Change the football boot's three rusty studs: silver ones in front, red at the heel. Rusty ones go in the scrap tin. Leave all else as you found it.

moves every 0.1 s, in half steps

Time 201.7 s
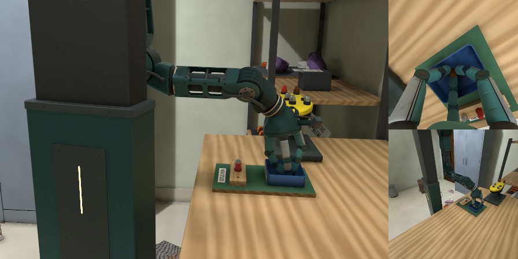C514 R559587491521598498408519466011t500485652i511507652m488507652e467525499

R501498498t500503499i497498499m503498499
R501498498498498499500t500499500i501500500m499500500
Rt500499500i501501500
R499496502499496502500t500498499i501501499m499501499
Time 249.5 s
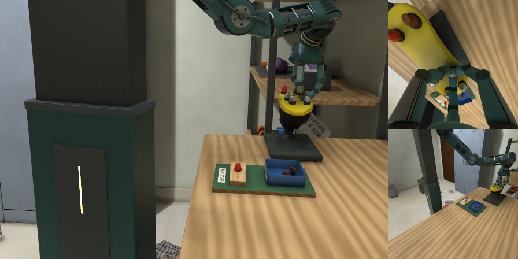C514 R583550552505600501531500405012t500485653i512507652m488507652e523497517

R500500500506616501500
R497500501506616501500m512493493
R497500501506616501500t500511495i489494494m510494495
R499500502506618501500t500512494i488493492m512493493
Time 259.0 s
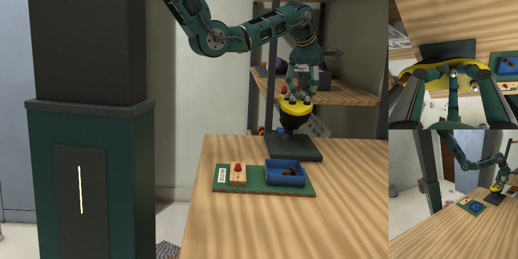C514 R583550552504600501442503419019t500481653i515509653m484509652e509509516

R500500500496384498500i503502500
R501500498496384498500
R503498499496384498500
R502498501495382497500
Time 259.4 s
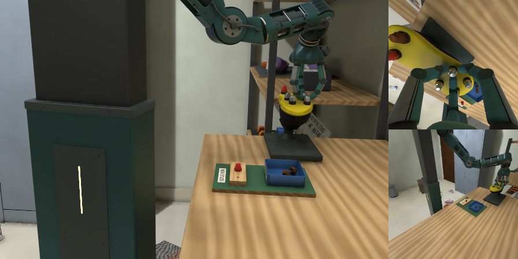C514 R583550552505600502520501402023t500480653i517510653m483510652e519501516

R502498501495384497500
R499500502495388497500
R500500500496394498500
R499500502497422501500
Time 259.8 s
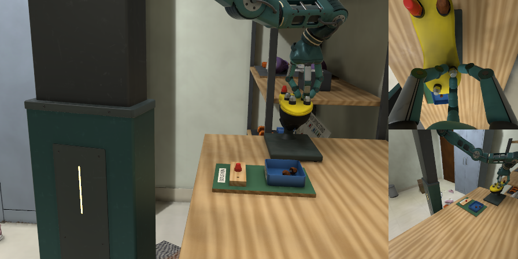C514 R584550552505600502582497443023t500480653i517510653m484509652e531486521

R500500500497464501500
hold
R498500499500500500500
hold
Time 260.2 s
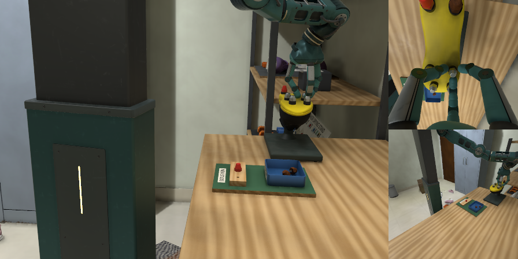C514 R584550552504600502587497451023t500480653i517510653m483510652e534480523

hold
Rt500502499i498499499m501500500
R500502500500502500500t500506499i495497499m504498500
R500502500500504500500t500506500i495497500
R500502500500512500500m504498500
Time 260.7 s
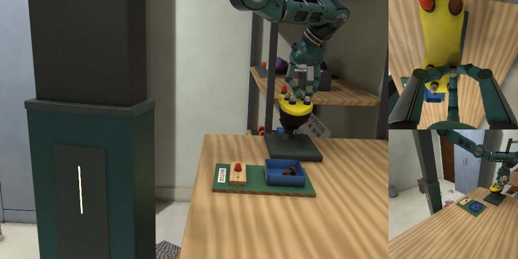C514 R583550552504600502586497449016t500484652i514508652m486508652e534480522

R501500498502546501500t500499500i496498500m504498500
R501500498504584500500t500502499i498499499m502499499
R501502498506608501500t500507497i493496496m507496496
R498502499505614503500t500512495i488493493m511494493
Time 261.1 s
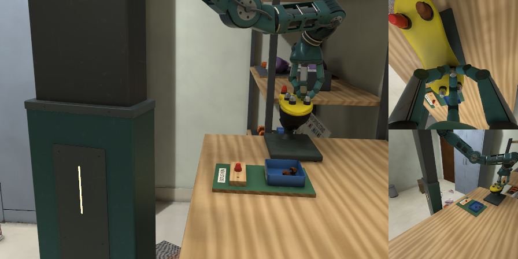C514 R584550552505600502552499414014t500484653i513507653m487507652e526493518

R500500500505616503500t500513494i487492492m512493493
R500500500506618501500
R498500499506616501500
R497500501506616501500i489493493
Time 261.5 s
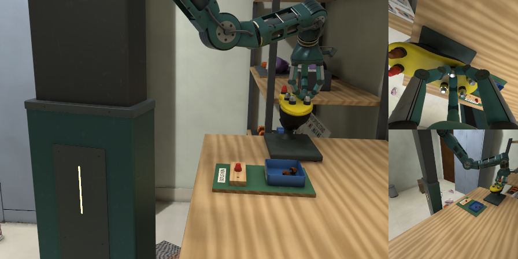C514 R583550552504600502473503404011t500485653i511507652m488507651e514506515

R499500502505616503500i489493493m510493494
R499500502505612503500
R501500503504576500500
R502500501501532498500
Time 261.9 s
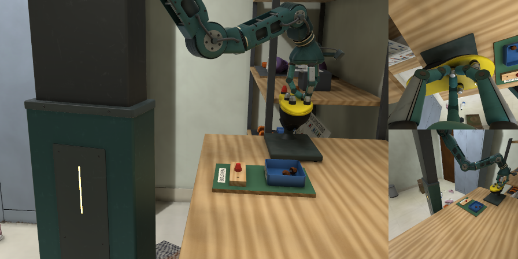C514 R583550552504600502416505446011t500485653i511507652m488507651e507510517

Ri489492494m510493495
R502500501500500500500i489492494m510492495
Rt500510495i492494495m508494496
R502500501500498500500t500504498i497498498m503498498
Rt500499500i501500500m500500499
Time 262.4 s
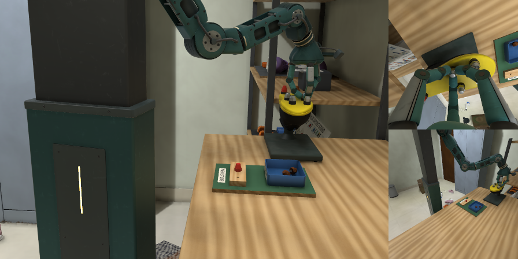C514 R583550552505600502415505448012t500485653i512507652m488507651e506510518

R502498501500496500500t500499500m499501500
R500498500500490500500t500498500i501501500m499501500
R500500500497456501500t500497500i502501500m498501500
R500500500496414500500t500497500i502501500m498501500
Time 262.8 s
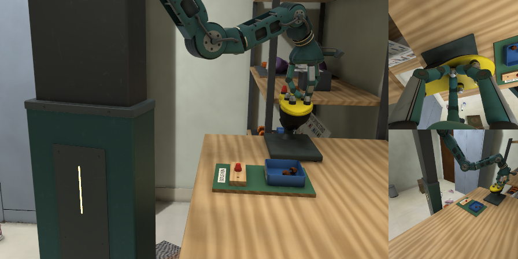C514 R583550552505600502422505438016t500483653i514508652m486508652e507510517

R500500500495390497500
R500500500495384497500t500498500i502501500
R501500498495384497500t500499500
R503498499496384498500
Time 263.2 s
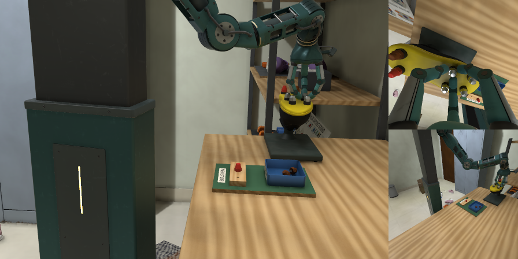C514 R583550552505600501490502401021t500480653i516509652m484509652e516504515

R502500501496384500500i501501500
R502500501495384497500m499501501
R500500500495386497500
R500500500495392497500
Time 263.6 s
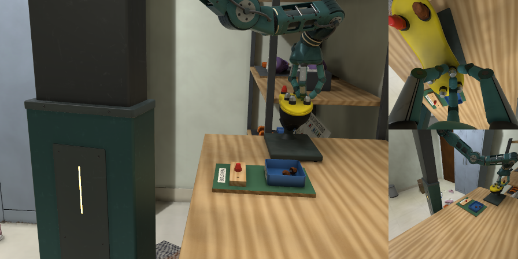C514 R584550552505600502565498424022t500480653i517510652m483510652e529490519

R499498502496424500500
R500500500497464501500
hold
hold
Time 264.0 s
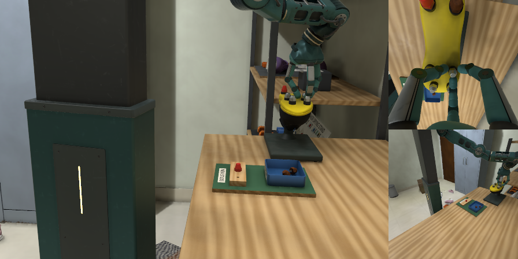C514 R584550552505600502587497451023t500480653i517510652m483510653e534480523

R498500499500502500500t500502500m501499500
R498500499502504501500t500506500i496498500m504497500
R498500499502504501500
R500500500500504500500t500506500i496498500m505497500
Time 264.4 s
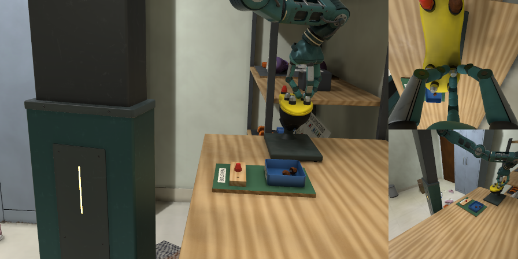C514 R583550552504600502586498449016t500484653i515508652m486508653e534480522

R500502500500504500500t500501500i496498500m505497500
R500502500500510500500t500502499i499500499m501499499
R502502501502542501500t500510495i489494494m511493493
R502502501504576502500t500519490i479488486m521488485
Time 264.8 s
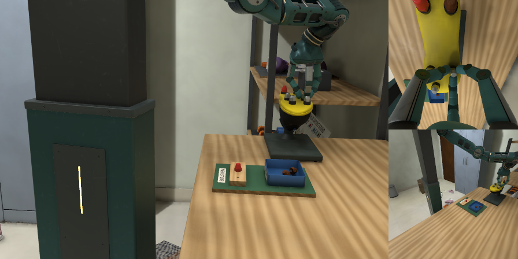C514 R583550552504600502579498439013t500485653i513508652m488507653e532484521

R500500500504596500500t500525485i472484479m528484478
R501500498504600500500i473484480m527484479
R501500498506600501500i474485481
R501500498506600501500m526485480
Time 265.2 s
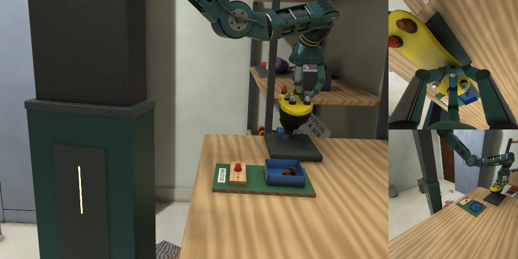C514 R583550552505600502523501403010t500486653i511507651m489506651e522499516

R500500500505602503500m526485481
R499500502505598503500
R499500502504586500500
R500500500503570499500
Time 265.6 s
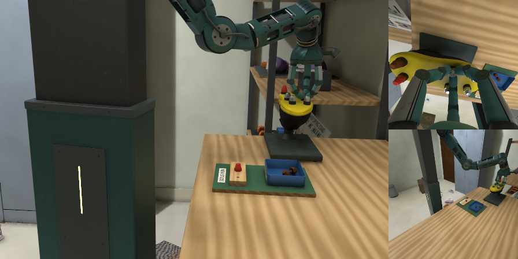C514 R583550552504600502457504410010t500486653i511506651m489506651e512507515

R502500501503560499500
R502500501503554499500
R502500501503536499500i476485482m525484482
R502500501500518500500i475485481m525484482
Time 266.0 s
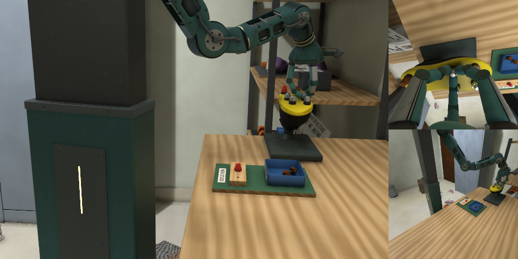C514 R583550552505600502429505430011t500486653i512507652m489506651e508510516

Ri475484481m525484481
Ri475484481m525484481
Ri475484481m526483481
Ri475484481m525483481
Ri475484481m525483481
Ri475484481m525483481
Rt500519490i480487487m520487487
R500500500500502500500t500507497i493495496m507495496
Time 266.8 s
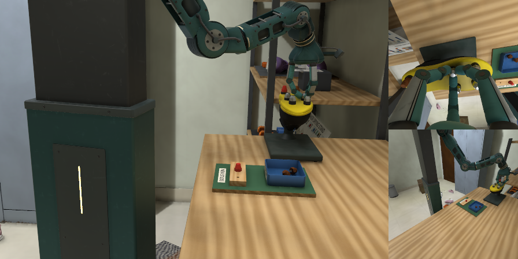C514 R583550552505600502428505431011t500485653i512507652m488507652e508510517

R500500500500500500500t500499500i501500500m499500500
Rt500499500
R501496498500500500500t500498500i501501500m499501500
R500480500501502498500
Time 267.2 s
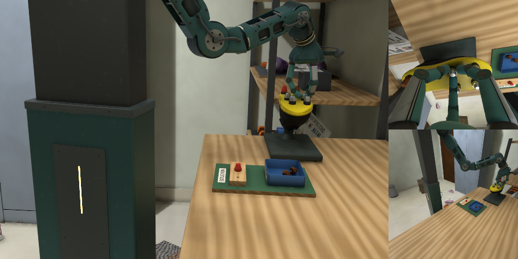C514 R583550552505600502428505431017t500483653i514508652m486508652e508510516

R499462502503504495500t500499499i501501499
R494450517505504489500i500500499m500500499
R490450533509504487500i501500500m499500500
R488460555511498483500
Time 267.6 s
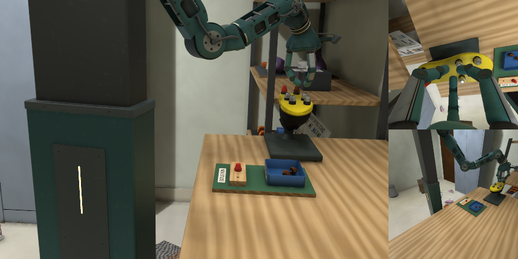C514 R583540557513599507427514433017t500482652i514508652m486508652e506510517

R488474568512494481500i501501501m499501501
R489488562508494484500
R492492543505496489500
R496496521
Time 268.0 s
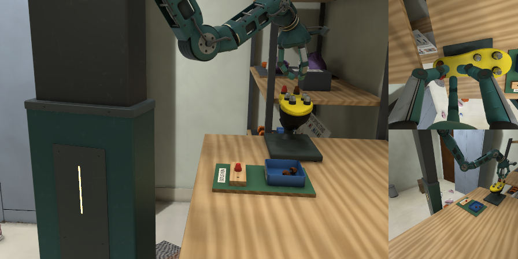C514 R581537568522597512432525431019t500482652i515509652m485509653e503512520

hold
hold
hold
B501500500
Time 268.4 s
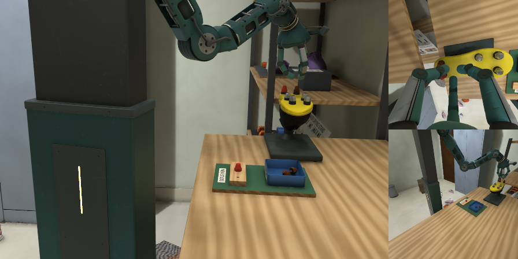C514 R581537568522597513432525431019t500482652i515509652m485509653e502512520

B509500500
B523500500
B533500500
B531500500
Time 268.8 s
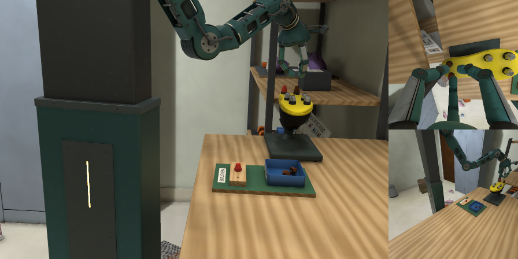C514 R584536576522597513432525431019t500482652i515509652m485509653e505512528

B518500500
hold
hold
hold
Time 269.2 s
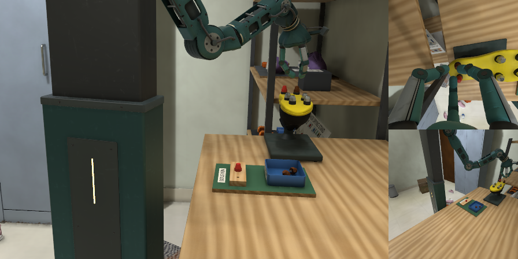C514 R585537579522597513432525431019t500482652i515509652m485509653e506512532

hold
hold
hold
hold
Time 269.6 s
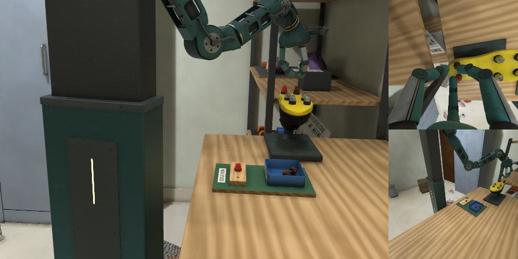C514 R585537580522597512432524431019t500482652i515509652m485509653e506512532

hold
hold
R498510495497506510500
R500528500493512519500
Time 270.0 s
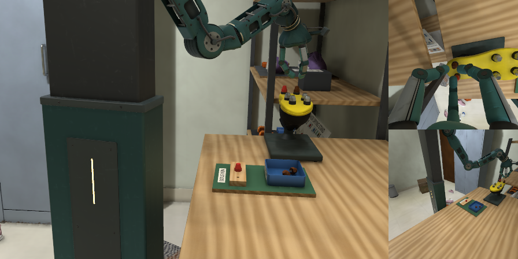C514 R584538579518598511429521433019t500482652i515509652m485509653e507512532

R503532504490514520500
R501526503492512516500
R500512500496508509500
R499504497
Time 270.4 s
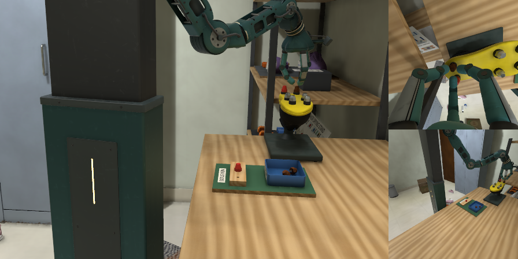C514 R584543579509599505423511438019t500482652i515509652m485509653e510509535

R499498497500500500500
hold
hold
hold
